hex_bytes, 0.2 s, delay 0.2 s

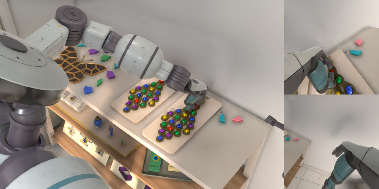R 449 819 580, 0 100 0, 77 0 63, 119, tips 21 -14 152, 30 130 154, 6 130 155. L 218 1066 1040, 0 100 0, -67 0 -74, 4, tips 23 -39 132, 27 -71 135, 9 -55 79. Base. Camera 1083, -1 69 72, 100 1 0

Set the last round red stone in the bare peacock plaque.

8008008008008008000008008008008008008008008008007FF7FF7A6800800800FB07E688D8277DC78D8277FF7F6810800800800
